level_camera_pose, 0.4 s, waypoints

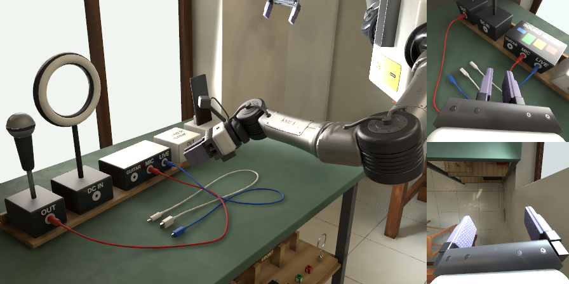R 246 170 1651, -33 90 -29, -83 -13 54, 94. L -49 411 917, -86 51 -5, 2 11 99, 22. Base. Camera 529, 0 38 93, 100 0 0
R561543663467590471417487554094 L488603479414551495502511599022 B500500500

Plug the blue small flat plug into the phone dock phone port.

L490607464418550473464491593022
